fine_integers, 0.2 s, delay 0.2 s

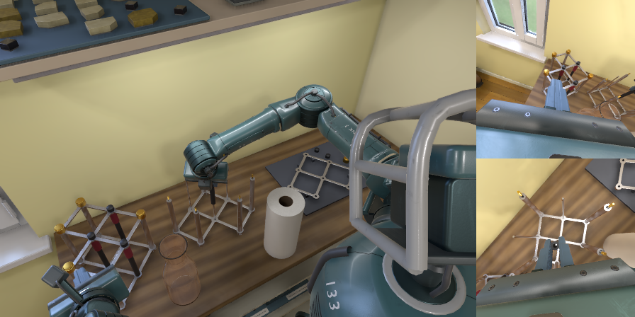R 536 -206 192, 19 -39 -90, -90 -44 0, 14. L 537 205 317, 82 -30 -49, -34 -94 1, 0. Base. Camera 123 308 906, 38 -62 -69, -85 -52 -1
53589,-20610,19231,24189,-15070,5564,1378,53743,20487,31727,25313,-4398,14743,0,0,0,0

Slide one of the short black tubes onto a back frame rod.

53557,-20638,12335,24201,-15079,5571,748,53743,20490,31730,25310,-4398,14745,0,1,2,0
